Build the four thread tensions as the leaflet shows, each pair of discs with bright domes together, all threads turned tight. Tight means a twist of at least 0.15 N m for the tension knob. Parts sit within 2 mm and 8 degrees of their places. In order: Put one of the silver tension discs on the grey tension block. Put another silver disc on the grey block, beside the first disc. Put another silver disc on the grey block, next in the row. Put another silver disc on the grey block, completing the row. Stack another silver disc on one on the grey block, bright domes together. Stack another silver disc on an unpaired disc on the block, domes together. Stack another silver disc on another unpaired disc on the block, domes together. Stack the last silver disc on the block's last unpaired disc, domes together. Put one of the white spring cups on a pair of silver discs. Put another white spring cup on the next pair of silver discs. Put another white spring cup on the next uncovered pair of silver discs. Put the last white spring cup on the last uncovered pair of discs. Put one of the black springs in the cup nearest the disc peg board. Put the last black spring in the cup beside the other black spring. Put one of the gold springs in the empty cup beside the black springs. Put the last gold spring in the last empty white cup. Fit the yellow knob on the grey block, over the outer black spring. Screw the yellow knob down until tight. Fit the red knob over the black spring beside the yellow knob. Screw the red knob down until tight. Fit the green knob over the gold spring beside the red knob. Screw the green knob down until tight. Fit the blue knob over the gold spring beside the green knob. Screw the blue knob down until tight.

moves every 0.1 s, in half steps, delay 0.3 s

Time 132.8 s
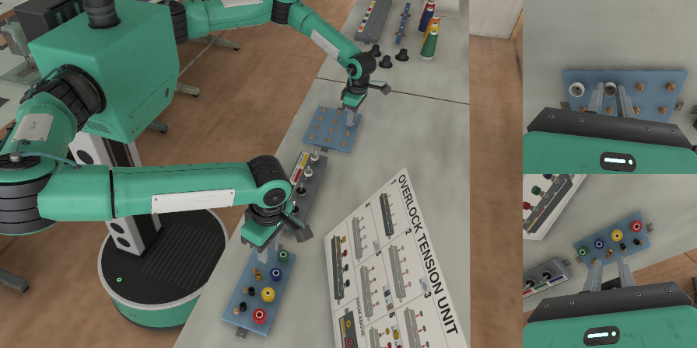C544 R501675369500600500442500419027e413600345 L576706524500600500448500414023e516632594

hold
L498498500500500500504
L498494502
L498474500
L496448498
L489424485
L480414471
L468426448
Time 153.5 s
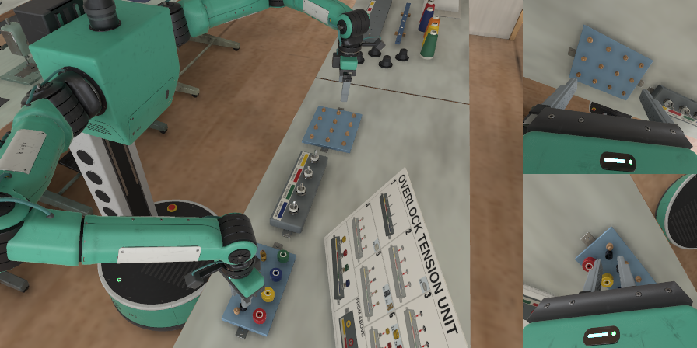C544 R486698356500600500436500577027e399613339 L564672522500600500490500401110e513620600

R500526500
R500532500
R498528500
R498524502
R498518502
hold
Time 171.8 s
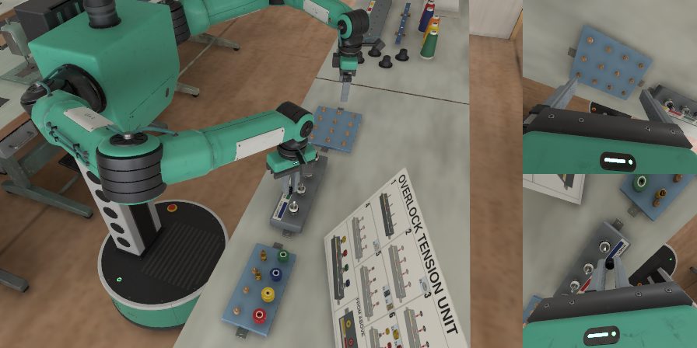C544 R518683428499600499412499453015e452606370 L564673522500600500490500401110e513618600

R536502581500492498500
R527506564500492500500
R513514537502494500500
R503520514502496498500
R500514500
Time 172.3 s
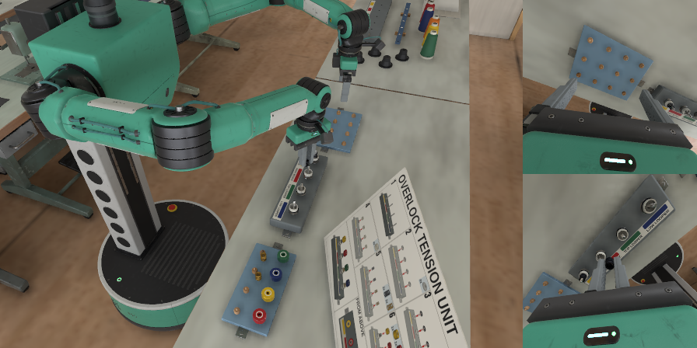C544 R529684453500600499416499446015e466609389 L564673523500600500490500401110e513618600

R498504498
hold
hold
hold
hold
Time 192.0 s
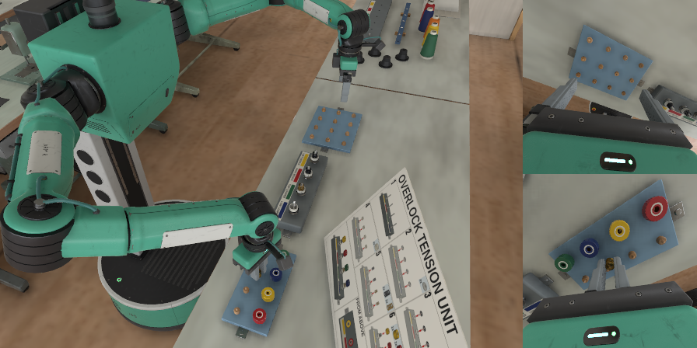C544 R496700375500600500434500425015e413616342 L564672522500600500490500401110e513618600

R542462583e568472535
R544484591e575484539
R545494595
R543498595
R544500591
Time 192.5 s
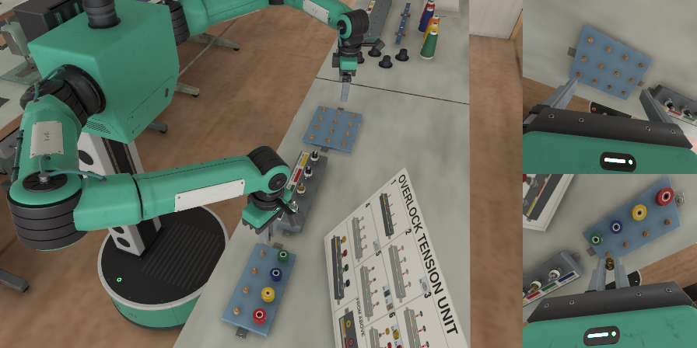C544 R503684391500600500434500425015e426608349 L564673522500600500490500401110e513619600

R542500587
R535504575e559500548
R526508558
R514514533
R503518512
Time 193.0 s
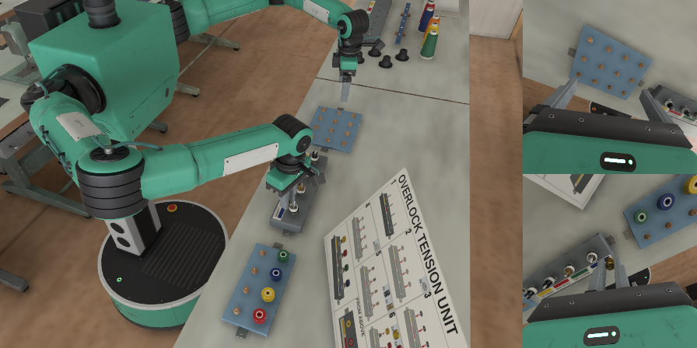C544 R515684416499600500434499425015e444608362 L564673522500600500490500401110e513618600

R498512500
R496504498
hold
hold
R498498500
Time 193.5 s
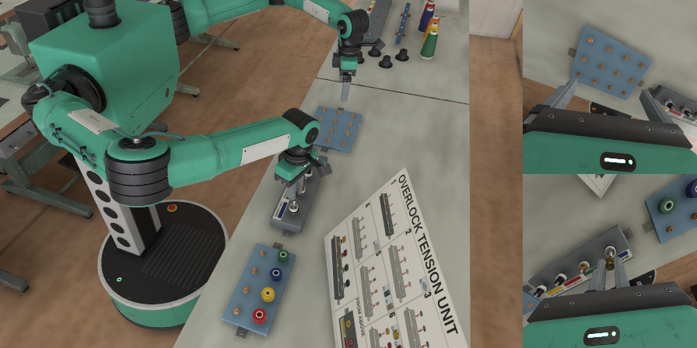C544 R518687422500600500434500425015e448609365 L564672522500600500490500401110e513619600

hold
R498498498
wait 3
R496504498
R496510496
R496512498
R496510498
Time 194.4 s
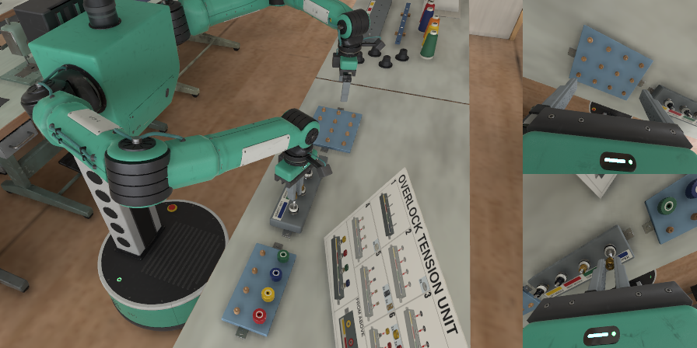C544 R518687422500600500434500425015e448609365 L564672522500600500490500401110e513619600

R496508500
R498508500
R498512500
R498516500
R496516500
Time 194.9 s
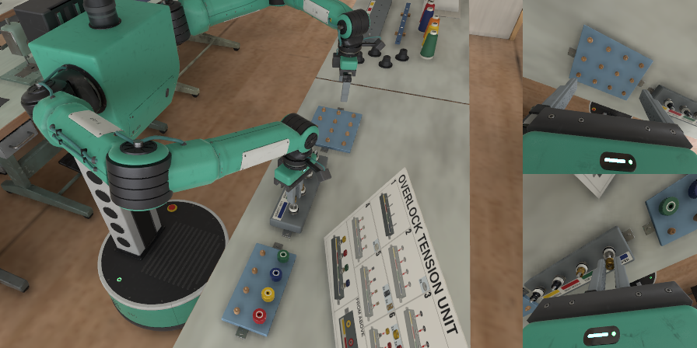C544 R518691422500600500434500425015e448611365 L564672522500600500490500401110e513619600

R496514500
R498512498
R498510498
R498508500
R498508500
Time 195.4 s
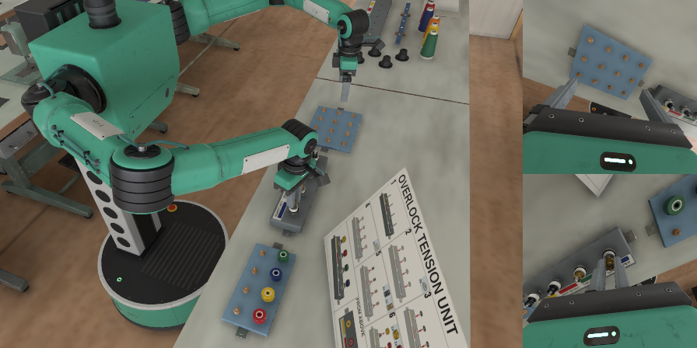C544 R518695422500600500434500425015e449614365 L564672522500600500490500401110e513619600

hold
hold
hold
hold
R498498502
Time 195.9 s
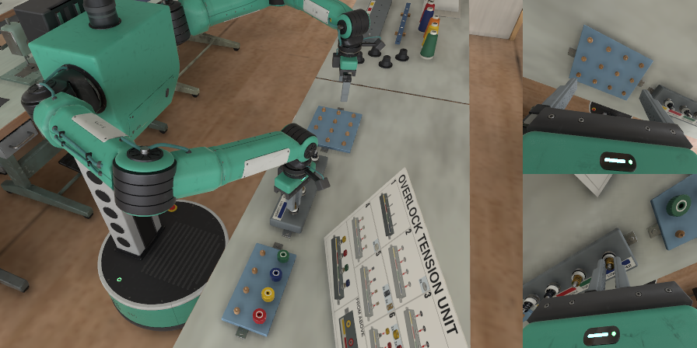C544 R518697422500600500434500425015e449615365 L564672522500600500490500401110e513619600

hold
R498498500500500500524
hold
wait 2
R496494500
R496476500
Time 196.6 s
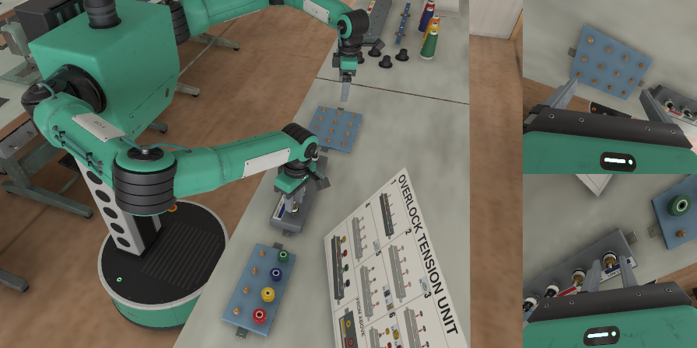C544 R518697422499600500434500425039e449615365 L564672522500600500490500401110e513619600

R496454496500498498500
R493450481
R487458461500496500500e475478482
R477478434
R470494410500496500500
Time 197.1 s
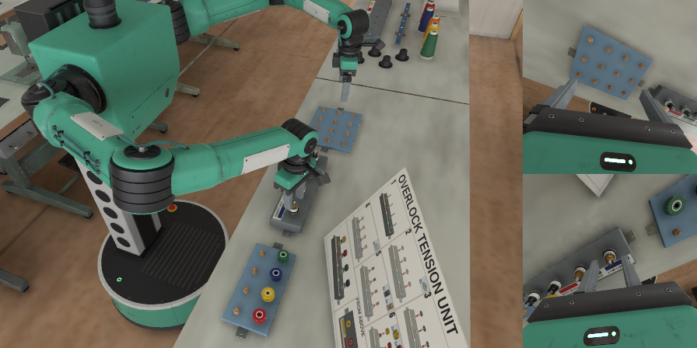C544 R518691421500600500435500424039e447611364 L564673522500600500490500401110e513619600

R467508397500496500500
R465514395500496502500
R465516397500496502500e445514462
R467514397e444510466
R469512400498496500500e446510470
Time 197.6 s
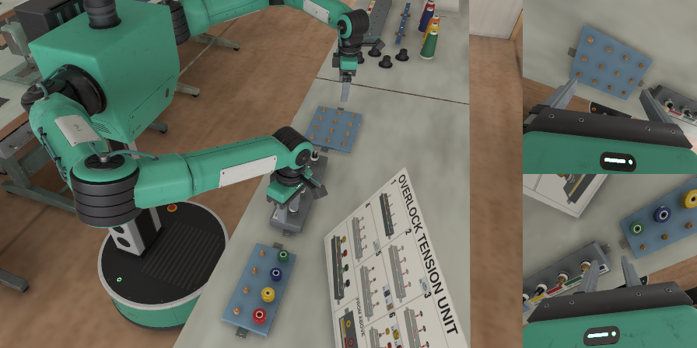C544 R512688400500600500438500422039e432611352 L564672522500600500490500401110e513619600

R467514399e452514474
R469516408500496500500e457514479
R474518420
R482522447500498500500
R490524471498498500500
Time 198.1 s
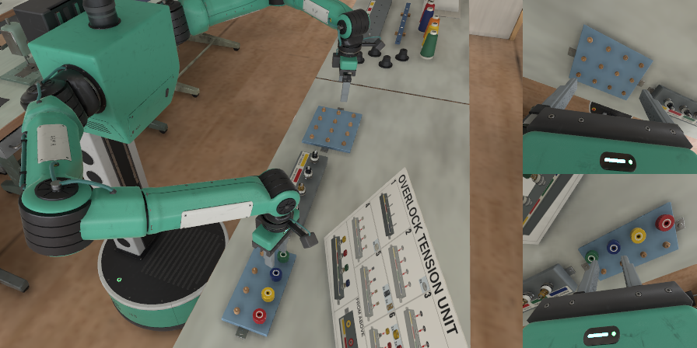C544 R504692373500600500440500420039e417614344 L564672522500600500490500401110e513618600

R495514490
R498504498
hold
hold
hold
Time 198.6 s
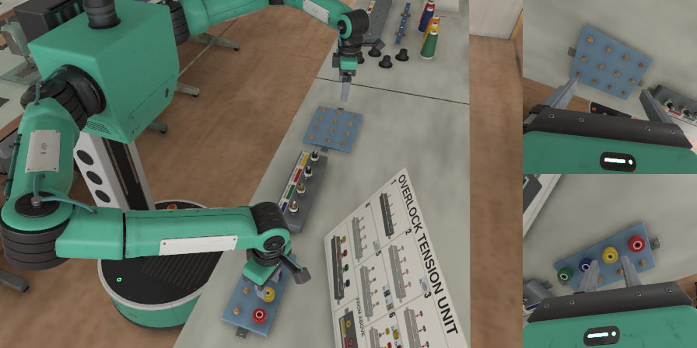C544 R501698362500600500442500419039e413617342 L564672522500600500490500401110e513619600

hold
R498496502
R498496504
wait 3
R498516498
R498532496
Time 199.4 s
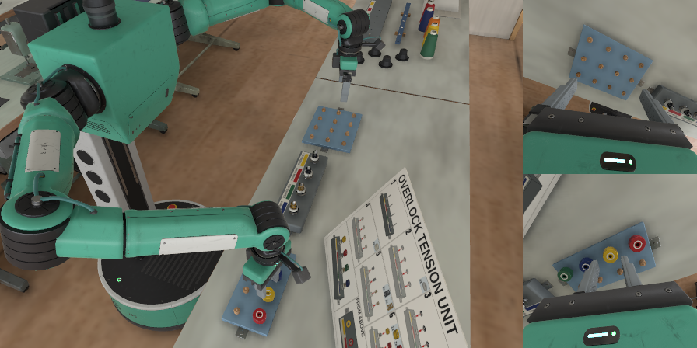C544 R501697363500600500442500419039e413617342 L564672522500600500490500401110e513619600

R498536498
R498530500
R498526502
R496522500
R496514500
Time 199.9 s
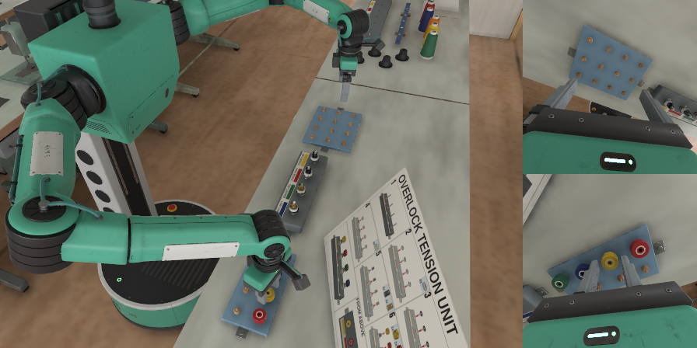C544 R501705362500600500442500419039e415620342 L564672522500600500490500401110e513619600

R498504500
hold
R498498502500500500495
hold
R498498500500500500495
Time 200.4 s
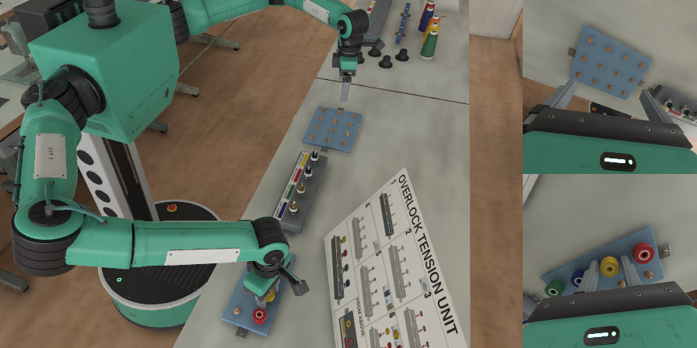C544 R501708362500600500442500419039e415622342 L564672522500600500490500401110e513619600

hold
R498498500500500500495
hold
hold
hold
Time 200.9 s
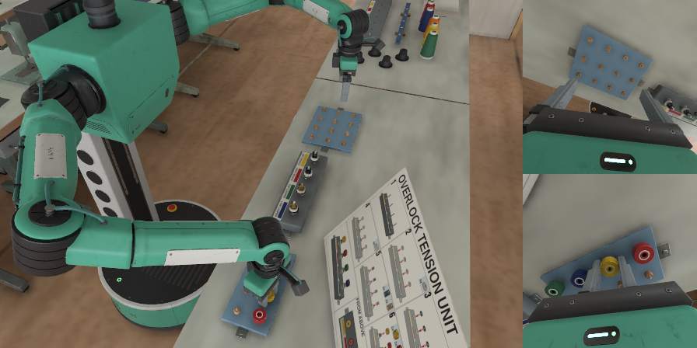C544 R501708362500600500442500419028e415622342 L564672522500600500490500401110e513619600

R500472502500494500495
R500444504500488500500
R503418516500482500500e502462504
R510410535500478500500
R520424564500474500500
R528450584500474500500
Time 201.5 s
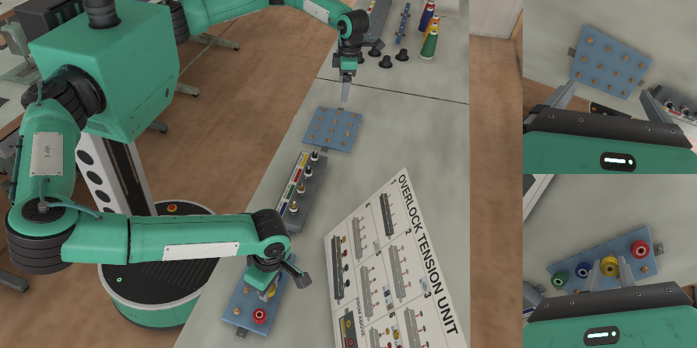C544 R502698363500600500449500414027e414617342 L564672522500600500490500401110e513619600

R533476599500474500500
R533490603500474500500
R533498605502474500500e571494539
R533498605502474500500e571494543
R533498603500474500500e571496547
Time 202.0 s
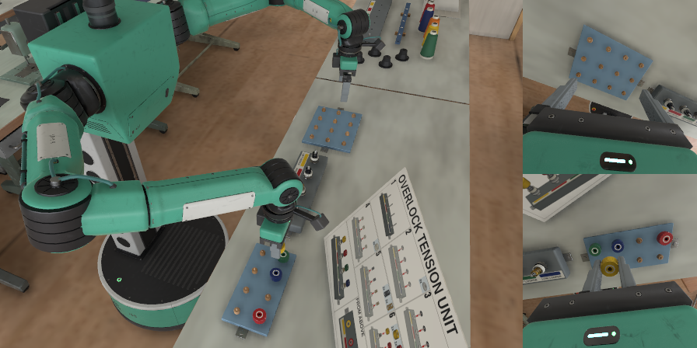C544 R509686385500600499471499404027e425612348 L564673522500600500490500401110e513619600

R533500605500474500500
R533498605500474500500
R533498603500476498500
R533498603502476498500
R531498602502474500500e563504567
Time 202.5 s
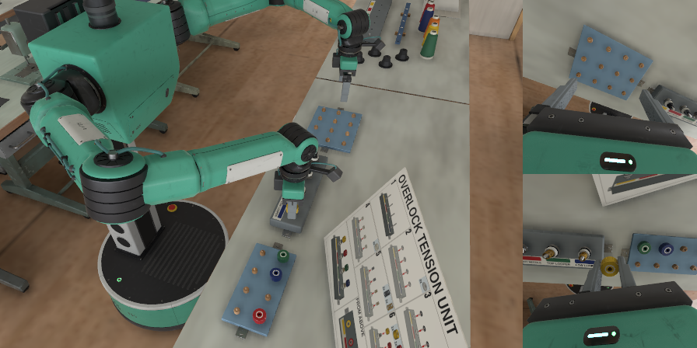C544 R518687414499600499495499400027e444611361 L564672522500600500490500401110e513619600

R531498602500474500500e563504573
R533498603500474498500e561508577
R533498603500474498500e555510578
R533498601500474498500e552514582
R531498600502474500500e548512586
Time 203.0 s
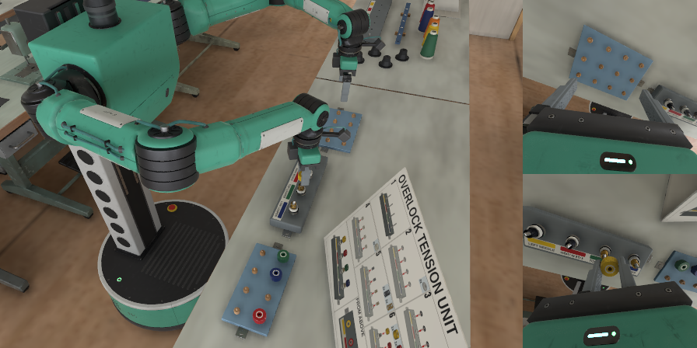C544 R527687442499600500519500402027e461612379 L564672522500600500490500401110e513618600

R529500596502474500500e542514585
R524502582500474498500e535516577
R518506563500476498500e526522560
R509514537500480498500e515522537
R501520514500486498500e509520519
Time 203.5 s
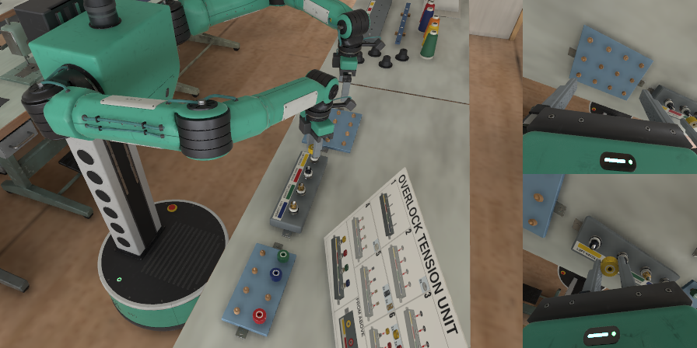C544 R536687468499600500542500409027e472614401 L564673523500600500490500401110e513619600

R498514502e503510508
R498502500500498500500e502504506
hold
hold
hold
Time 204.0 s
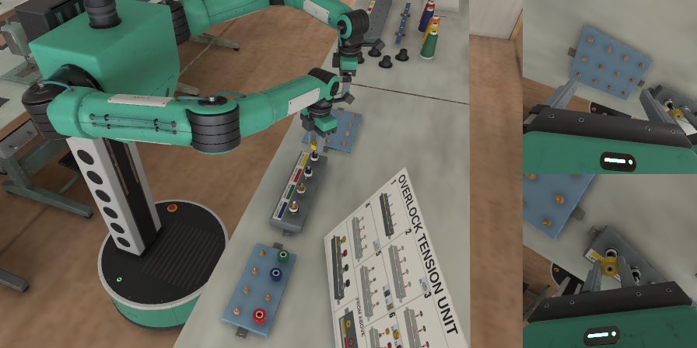C544 R537691473500600500552500415027e474617406 L564672522500600500490500401110e513618600

hold
R496498496
R496498494
hold
hold
R498498500
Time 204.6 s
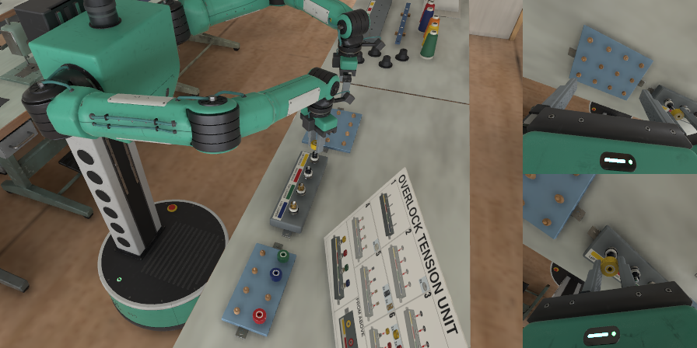C544 R537691472500600500552500415027e474617406 L564673522500600500490500401110e513618600

hold
R496502498
R496508498
R496510498
R496508498
R498508498
